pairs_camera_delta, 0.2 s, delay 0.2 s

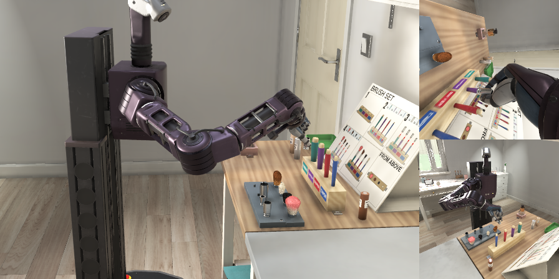R 271 6 1465, 61 68 40, -21 -35 91, 5, tips 13 27 105, 13 51 106, 5 37 56, -8 35 50, -18 34 45. Base. Camera 637, 1 -95 -32

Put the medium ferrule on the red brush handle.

position x=+61 y=-4 z=-8 rotation rx=+0.2 ry=+2.6 rz=+0.6 grip=-5 thumb thumb_x=+1 thumb_y=+8 thumb_z=-2 index index_x=+1 index_y=-7 index_z=-2 middle middle_x=+0 middle_y=+0 middle_z=+0 ring ring_x=+0 ring_y=+0 ring_z=+0 little little_x=+0 little_y=+0 little_z=+0 | base forward=+0 left=+0 turn_left=+0.0
